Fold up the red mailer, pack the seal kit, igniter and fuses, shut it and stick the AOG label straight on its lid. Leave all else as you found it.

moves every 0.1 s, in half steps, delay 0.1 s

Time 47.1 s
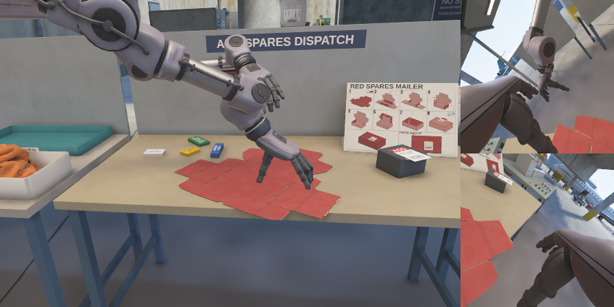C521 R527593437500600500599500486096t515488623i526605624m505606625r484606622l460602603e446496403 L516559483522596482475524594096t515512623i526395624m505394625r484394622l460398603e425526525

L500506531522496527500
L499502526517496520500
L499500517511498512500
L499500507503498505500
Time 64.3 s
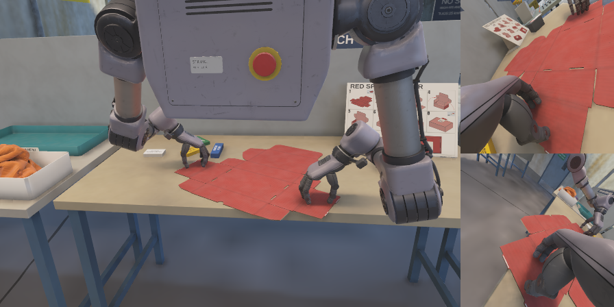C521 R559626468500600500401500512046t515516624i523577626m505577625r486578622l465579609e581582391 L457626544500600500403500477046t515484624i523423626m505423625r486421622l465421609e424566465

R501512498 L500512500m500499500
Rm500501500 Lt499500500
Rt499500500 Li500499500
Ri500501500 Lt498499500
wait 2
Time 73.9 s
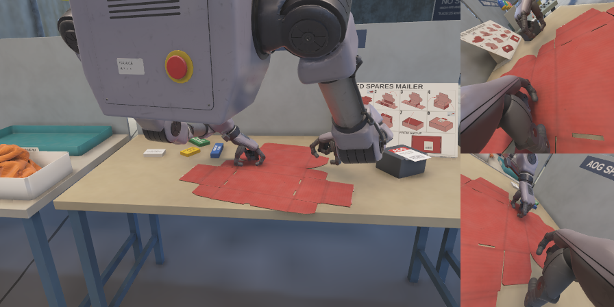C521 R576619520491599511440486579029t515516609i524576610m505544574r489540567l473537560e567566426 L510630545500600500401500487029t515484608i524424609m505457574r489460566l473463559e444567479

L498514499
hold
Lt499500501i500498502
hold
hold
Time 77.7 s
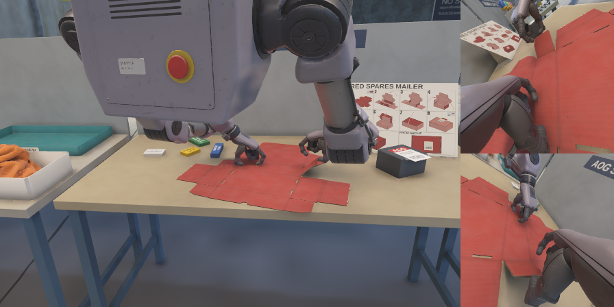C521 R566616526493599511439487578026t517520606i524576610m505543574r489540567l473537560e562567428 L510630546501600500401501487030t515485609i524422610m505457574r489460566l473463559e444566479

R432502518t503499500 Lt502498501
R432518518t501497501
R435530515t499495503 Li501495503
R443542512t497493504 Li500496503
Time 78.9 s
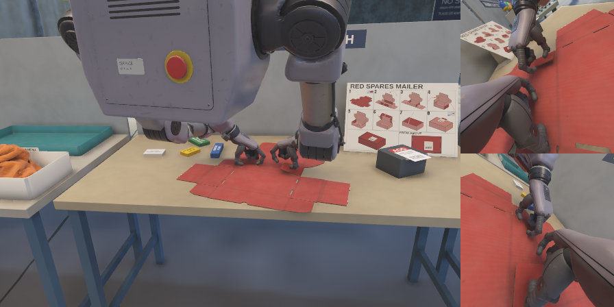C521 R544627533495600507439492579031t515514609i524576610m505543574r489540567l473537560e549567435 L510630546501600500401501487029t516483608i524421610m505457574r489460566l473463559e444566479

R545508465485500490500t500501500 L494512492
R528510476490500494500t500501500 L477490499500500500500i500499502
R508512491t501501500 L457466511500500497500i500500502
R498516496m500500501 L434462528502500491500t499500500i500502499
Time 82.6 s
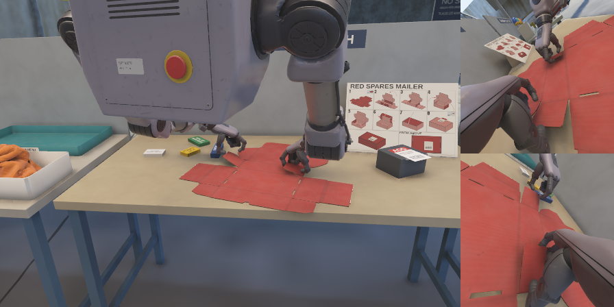C521 R552629528501600499439502579031t513514608i524576610m505544574r489540567l473537560e552567435 L495619556513599502401513489028t516482607i524423610m505456574r489460566l473463559e433564484

L546484471
Rt504506501 L557492467t504498499
Ri500500499 L557500467t502500500
Rt504506502 L549496476t499502501
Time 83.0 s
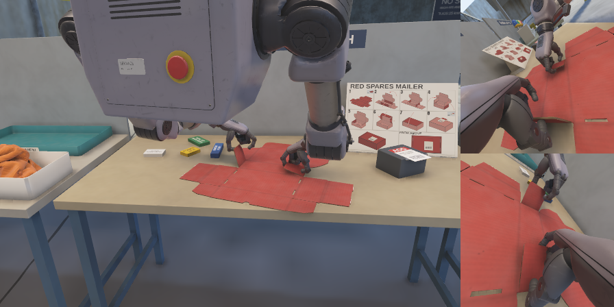C521 R552630528501600499439502579030t514516608i524578610m505544574r489540567l473537560e552567435 L506616551514599501402514489025t520479606i524423610m505456574r489460566l473463559e438566481

L549504476t498503501
Ri500498500 L550516475t498503501
L545524478t498502501
Rt505506501 L535532480t498502501
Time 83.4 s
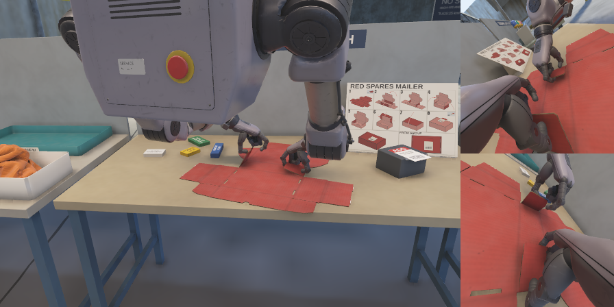C521 R552629528501600499439502579030t514515608i524578609m505544574r489540567l473537560e552566435 L516618547514599501402514489028t518482607i524423610m505456574r489460566l473463559e443567479

L531538482t498502501
Ri500498500 L524540487t498501501
R490506497t505506502 L515526492
R490470497 L504476495t499500500
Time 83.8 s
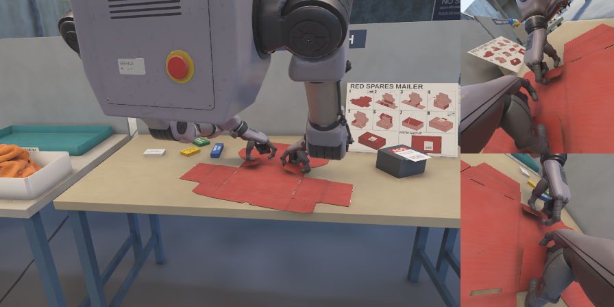C521 R552629528501600499439501579030t515516608i524578610m505544574r489540567l473537560e552566435 L522625544514599501402514489030t516484608i524423610m505456574r489460566l473463559e449566479

R490426494i500497499 L497426495
R495402490t499500500i500499500 L489406491499500504500
R498400480t497496499i500501500 L477412481498500509500
R493424447500502500500t496495498 L451444461498500512500
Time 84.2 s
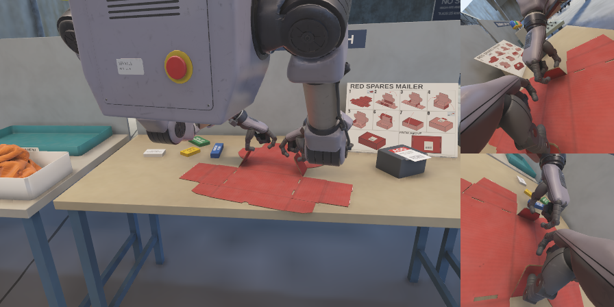C521 R551612526500600500439500579025t518519610i524576610m505544574r489540567l473537560e551570431 L520609542511599501401511489030t515484608i524423610m505456574r489460566l473463559e447568475

R484450413 L427472438498500514500
R481476392499502502500 L416494423497500516500
R487488392502502504500 L421498417497500513500
R503500395505500504500 L429506416498500509500
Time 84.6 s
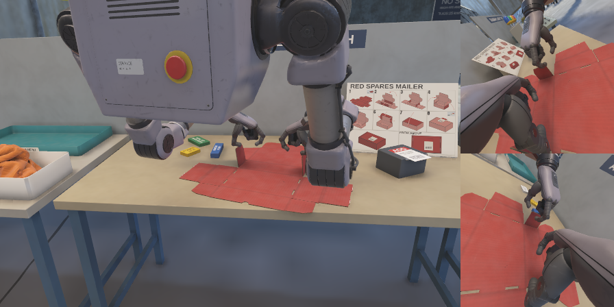C521 R548605509500600501440499580029t515516608i524577610m505544574r489540567l473537560e550576419 L507605530503600501401503488030t515484608i524423610m505456574r489460566l473463559e440575467

R515512392508500506500 L437516407
R527522394506500508500 L447530405
R531528398506500508500 L453538407
R529538404509498508500 L458550414
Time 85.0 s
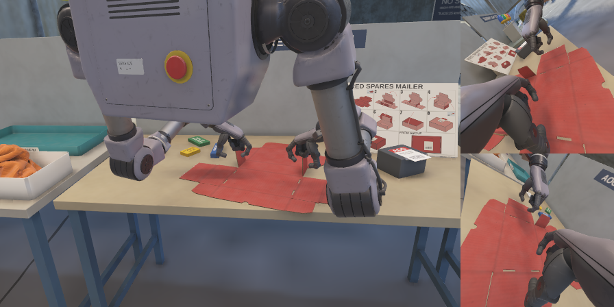C521 R552608485495600507441492580029t515516608i524577610m505544574r489540567l473537560e558580389 L493609509500600501401500488030t515484608i524423610m505456574r489460566l473463559e426583446

R518550408509498508500 L461564419
R501570422506500505500 L468580433
R487582444 L476588448
R486556473 L487566476
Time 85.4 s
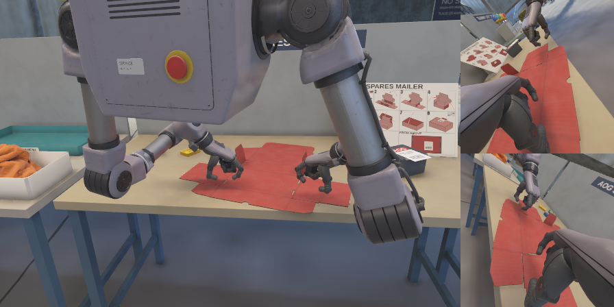C521 R553621469491599511441486579029t515516608i524577610m505544574r489540567l473537560e559578369 L486625494500600500401500488030t515484608i524423610m505456574r489460566l473463559e418585429

R495520493 L497538495
L503518503
R502500501 L502512501
L498510499
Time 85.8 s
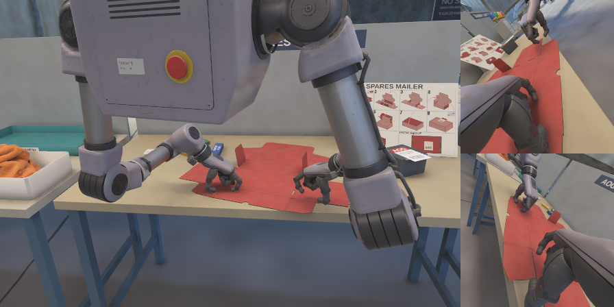C521 R552624468492599511441486579029t515516608i524577610m505544574r489540567l473537560e558578368 L486630493501600500401501488029t515484608i524424609m505456574r489460566l473463559e417585428

L498512499
L498516499
L498518499t501500501
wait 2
R503512500 Li500500502
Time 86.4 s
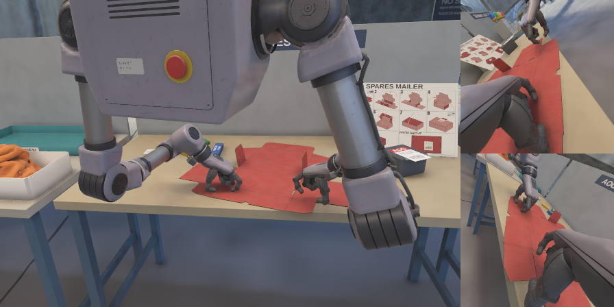C521 R552624468492599511441486579029t515516608i524577610m505544574r489540567l473537560e558578368 L486630493500600500401500489029t516484608i524423609m505456574r489460566l473463559e418585428

R506526500498502499500
R506532500
R500528500
R496516502 Lt500500501
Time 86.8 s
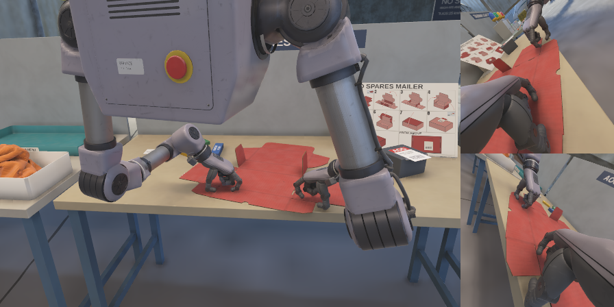C521 R553630468492599511441487580029t515516608i524577610m505544574r489540567l473537560e556579369 L486630493500600500401500489029t516484608i524423609m505456574r489460566l473463559e418585428

R492504504 Li500499503
R486502504
R481502507 Lt499500502
R481502507t501500501
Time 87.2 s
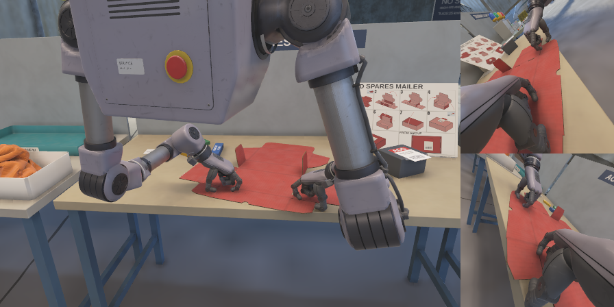C521 R551630469492599511441487580030t515515608i524577610m505544574r489540567l473537560e554580370 L486630493501600500401501489029t516484608i524424609m505456574r489460566l473463559e418585428

R482502506
R485502505t503503500 Li500496502
R486500504
R486498504t504505499
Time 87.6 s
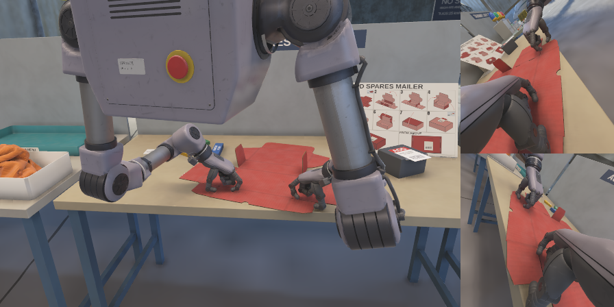C521 R549630469493599510441488580033t513512610i524577610m505544574r489540567l473537560e552581370 L486630493500600500401500488029t515485608i523425609m505456574r489460566l473463559e418585428

R486492504t505506498 Li501495503
R486488504t506507497 Lt500499502
R488484505t507508497 Lt500498502i501494503
R485482505t507509496
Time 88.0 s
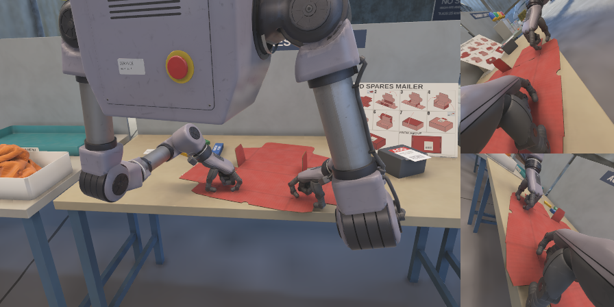C521 R549628470493599510441488579033t512512610i524577610m505544574r489540567l473537560e553581370 L486630494500600500401500488029t515485608i523425609m505456574r489460566l473463559e417585428

R482478506t508509495
R478476507t508510495 Li501493503
R477474509
R472470511t506507496 Li501493503
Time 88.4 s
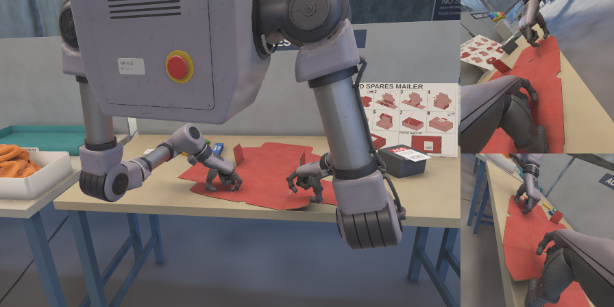C521 R547623470493599510441488579029t515516608i524577610m505544574r489540567l473537560e553580371 L486630494500600500401500488029t514485608i524425609m505456574r489460566l473463559e417585428

R466470513 Lt501497502i500492503
R457474516t505505497
R449482520t504503498 Lt502497502
R441492523t503501499 Li501492503
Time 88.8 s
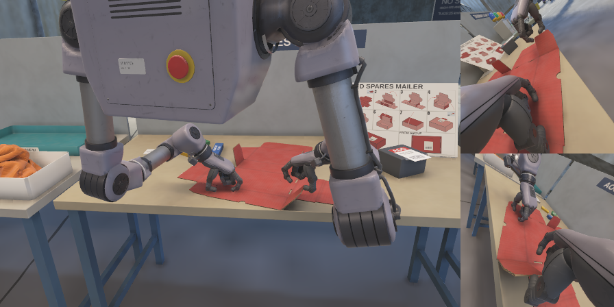C521 R543616472493599510440488579025t517521606i524577610m505544574r489540567l473537560e551581372 L486630494500600500401500489030t514485608i524424609m505456574r489460566l473463559e417585428

R437504525t502499501 L494520495499500502500t503497502
R437518525t500497502 Lt503497502i501492503
R442528522t498493504
R449534517t496490504
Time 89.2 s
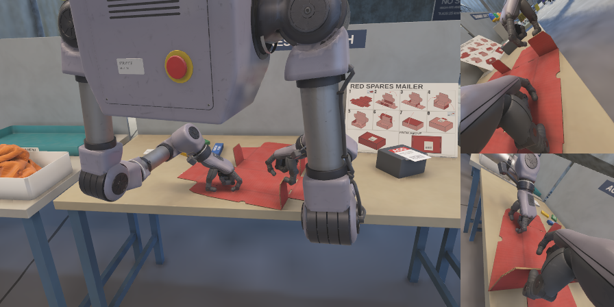C521 R531615478493599510441488580022t521523605i524577610m505544574r489540567l473537560e540584379 L486630494501600500401501489028t515483608i524422609m505456574r489460566l473463559e418585428

R453524518t496493502
R457530516t497496502 Lt503500502
R466536513t497497501 Li500495503
R474538509 Lt503501502
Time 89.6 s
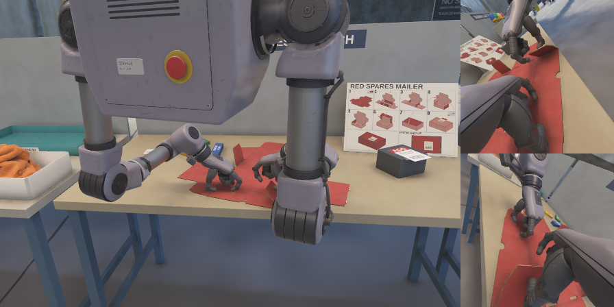C521 R520622482492599511441487580031t516514609i524577610m505544574r489540567l473537560e524585383 L486630494501600500401501489028t515482608i524421609m505456574r489460566l473463559e417585428

R486536504
R510524488495500496500t499501500 Li500496503
R535510472488500492500 Lt502502502
R547504464485500490500 Lt502502502
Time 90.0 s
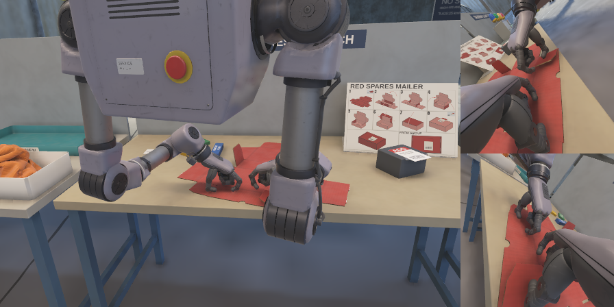C521 R520627482494599508441490580031t515514609i524577610m505544574r489540567l473537560e523585383 L486630494501600500401501489028t516483608i524422609m505456574r489460566l473463559e418585428

R545506465486500488500t500501500 L497514497
R527510478491500492500t501501500 L482490506500500500500t502502502i500496503
R511512491 L466466518501500496500i500496503
R500512500 L443462536503500490500t500501500i500500501
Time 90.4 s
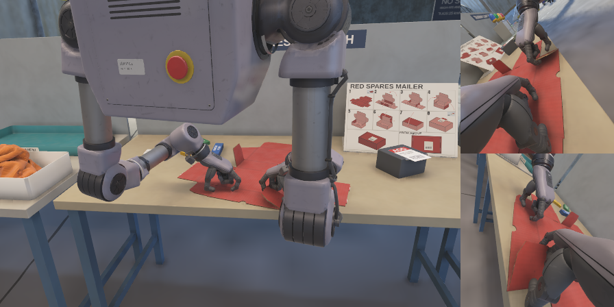C521 R528628476500600500441500581030t515516609i524578610m505544574r489540567l473537560e530585381 L483627495502600500401502489032t517485610i524419612m505456574r489460566l473463559e413584431

R499512502m500500501 L429476547502500486500t499500499i500504498
R498512499 L426494544502500486500t498499498
R498514499 L434498538502500488500i500503498
R498514499 L454502526501500493500
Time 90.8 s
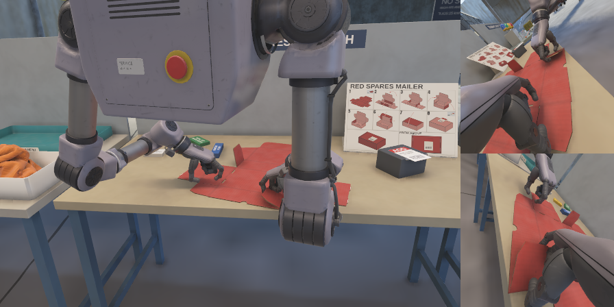C521 R528629476500600500441500581030t515516608i524578610m505543575r489540567l473537560e530585380 L470624503511599501401511490030t516484609i524422610m505456574r489460566l473463559e400580437

Ri500498500 L471502515
L489500507
Ri500497500 L496500502500500500500
hold
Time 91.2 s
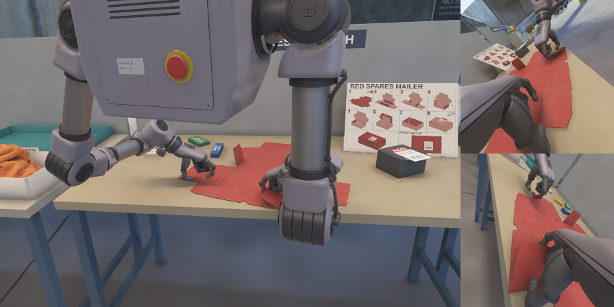C521 R528629476501600499441501580030t515516608i524578610m505544575r489540567l473537560e529585381 L465624506513599501401514490029t516484608i524423610m505456574r489460566l473463559e393578439

Ri500496499
L498502499
L496514499501498498500
Rt501499502i500496499m500500499 L493526499
L496532499500498500500
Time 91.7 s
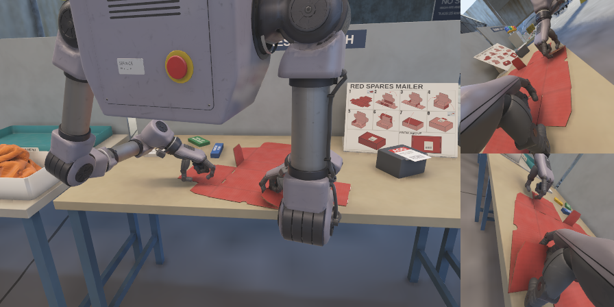C521 R528629476501600499441501580030t515516608i524578610m505544575r489540567l473537560e529585381 L465627506514599502402514489029t516484608i524423610m505456574r489460566l473463559e393578438

L500528500
R498514499i500496499 L505518497
L508508496
L514504493
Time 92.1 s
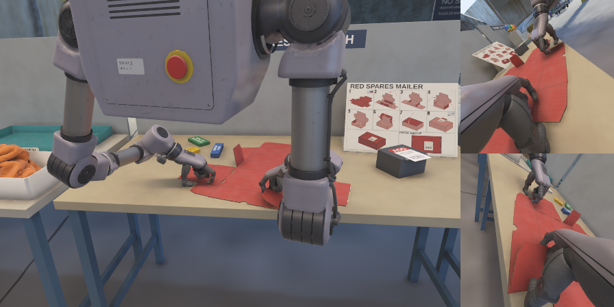C521 R528629476501600499440501580030t515515608i524577609m505543574r489540567l473537560e529585381 L465630506514599502402514488029t515484608i524423610m505456574r489460566l473463559e395579438

Rt501500502m500500501 L519504490
Rt501501502 L519504490t500501501
R500514497 L518504491
L515502492t502498501
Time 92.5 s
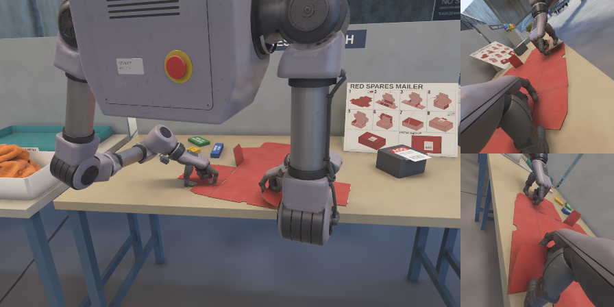C521 R528629476501600499440502580030t515515608i524576609m505543574r489540567l473537560e529585381 L468630505513599502401513489032t513487609i524423610m505456574r489460566l473463559e398580437

Ri500498500 L512502492t503497500
Rt501502502 L512498492t504496500
L511494493t505495499
Rt501503502 L512488492t506494498
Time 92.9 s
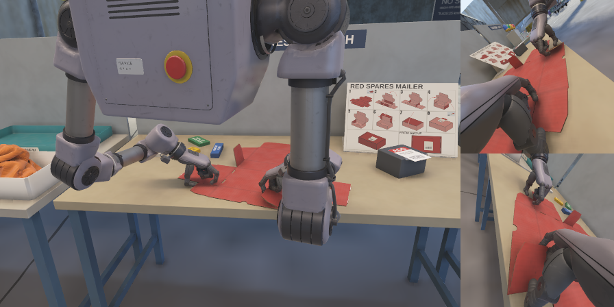C521 R528629476501600499440502580030t515514608i524576610m505543574r489540567l473537560e529585381 L468629505513599502401513489033t512488610i524423610m505456574r489460566l473463559e398580437

Ri500499499 L511484493
L512482492t507492497
Rt502504501 L515480492
L519478490t507491496
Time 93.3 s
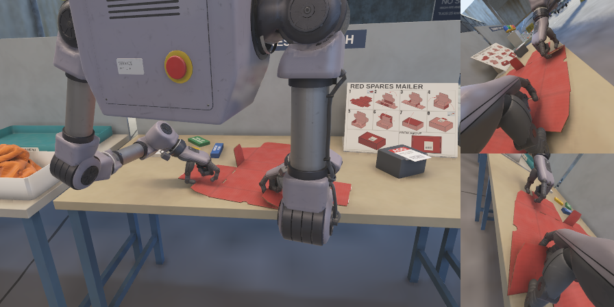C521 R528629476502600499440502580031t514514609i524576609m505543574r489540567l473537560e529585381 L469626505513599502401513489033t513487610i524423610m505456574r489460566l473463559e397580437

Rt503505501 L520474488t507491496
L527472486t508491496
Rt503506501 L534472482t508492496
Ri500499500 L542476478
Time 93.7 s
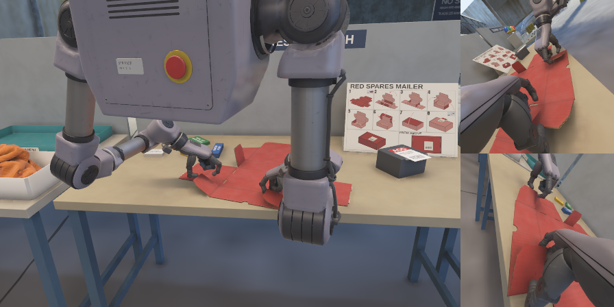C521 R528629476502600498440502580031t514514609i524576609m505543575r489540567l473537560e530585381 L471620504513599502401513489028t515483607i524423610m505456574r489460566l473463559e397580438

Rt504507501 L550482475
L557494473t505498499
Rt504507501 L553492474t501501501
L548494478t499503502
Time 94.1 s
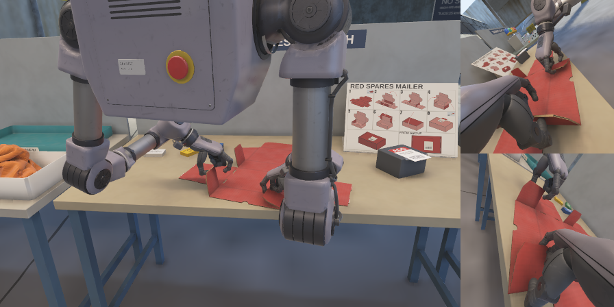C521 R529630476502600499440502580031t515515608i524578610m505543575r489540567l473537560e529585381 L483616499514599502402514489024t521479606i524423610m505456574r489460566l473463559e407583434

L549504476t498503502
L549516476t498503502
Ri500497499 L544524479t497502501
Rt503507501 L540532481t497502501
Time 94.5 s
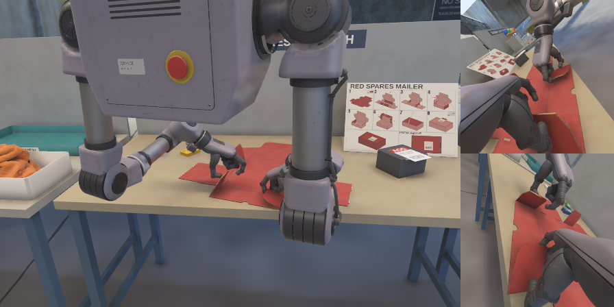C521 R529630476502600499440502580031t515515608i524578610m505543575r489540567l473537560e529585381 L492618494514599502402514488028t519482608i524423610m505456574r489460566l473463559e417585430

Ri499496499 L531536485
L523538488t498501500
R493506499 L516528493
R493470499 L507478495
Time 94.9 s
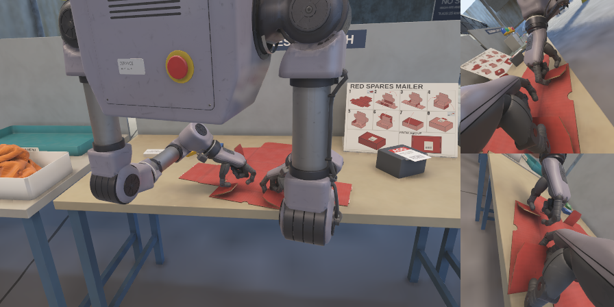C521 R529629476502600499440502580030t515516608i524577609m505543575r489540567l473537560e530585381 L499625491514599502402514488030t515484608i524423610m505456574r489460566l473463559e426585424

R494426500 L499424502
R502398507502500501500t500500501i500499500 L497402510500502503500
R511394518502496501500t498496499i500501500 L498408524499506507500
R530412539502490501500t497495499i500502500 L495434556498510514500
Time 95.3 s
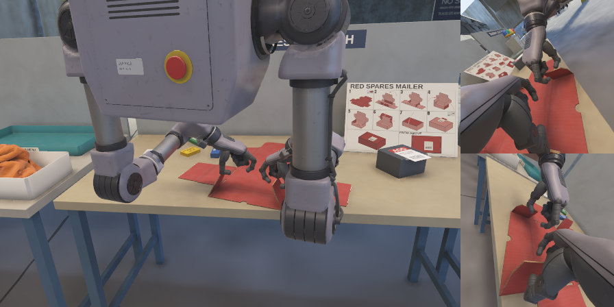C521 R529612477500600500440500580024t517520609i523575609m505543575r489540567l473537560e532585385 L499608493512599502401512490030t515484608i524423610m505456574r489460566l473463559e428585430

R551436557500488500500t498496499i500502501 L490464586497512519500
R574464558502488504500 L494496600499520517500
R592486544505486507500 L498522595499526510500
R604510523508488509500 L503556568499526504500
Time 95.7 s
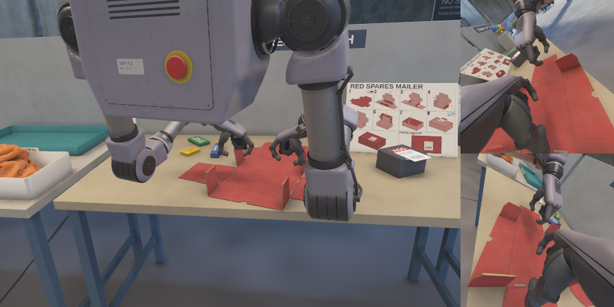C521 R543602488498600502432497574029t515516608i524577610m505543575r489540567l473537560e550582398 L497606512501600500400501504030t515484608i524423610m505456574r489460566l473463559e431581453

R604524510511492509500 L502582541502522501500
R605534500511492509500 L502602520502514501500
R603540493509492508500 L502602507
R594548485506496505500 L502572501
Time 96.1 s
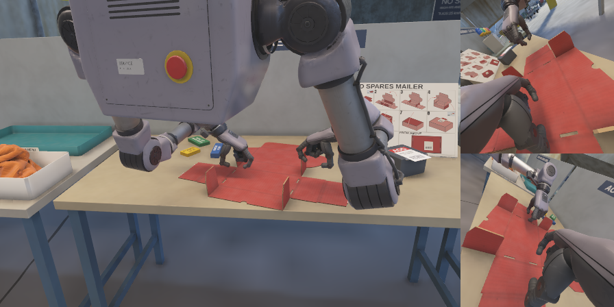C521 R564608489491599508428488569029t515516608i524577610m505543575r489540567l473537560e567576396 L498625518500600500401500515030t515484608i524423610m505456574r489460566l473463559e433580458

R586560476 L498540499
R574568468 L498518499
R564568465 L498512499
R538544477 L500510500
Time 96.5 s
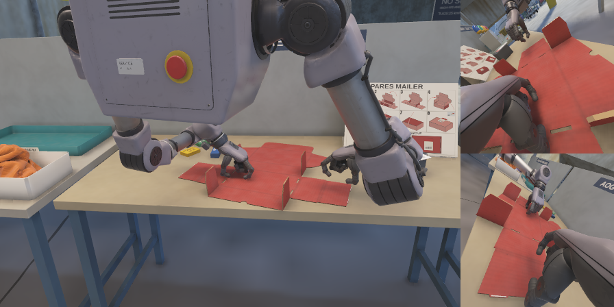C521 R579620484489599509428486568029t515516608i524577610m505543575r489540567l473537560e573573394 L498630518500600500401500514029t515484608i524423610m505457574r489460566l473463559e433580458

R515518489 L500512500
R500502500 L498514499
L498516499
Lt500500501
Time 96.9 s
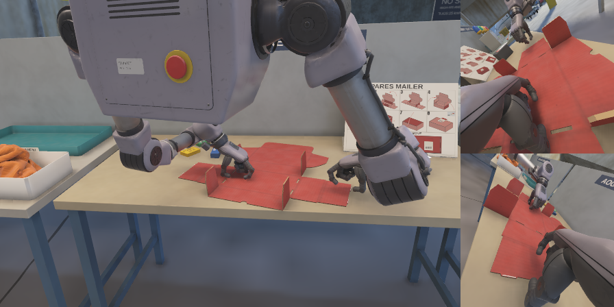C521 R582624482490599509428486568029t515516608i524577610m505543575r489540567l473537560e574572393 L498630518500600500401500515029t516484608i524423609m505456574r489460566l473463559e433580458

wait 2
R497514497 Li500499502
R497528495500502500500 Lt499500501
R497532495
R497528497
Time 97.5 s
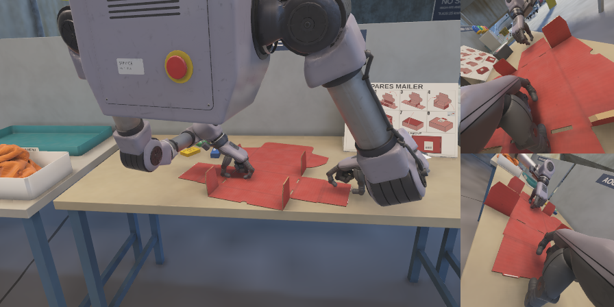C521 R582628481490599509429486569029t515516608i524577610m505543575r489540567l473537560e573573393 L498630518500600500401500515029t516484608i524423609m505456574r489460566l473463559e433580458

R496518502
R492506504 Li500499503
R485504505 Lt498500502
R478504507
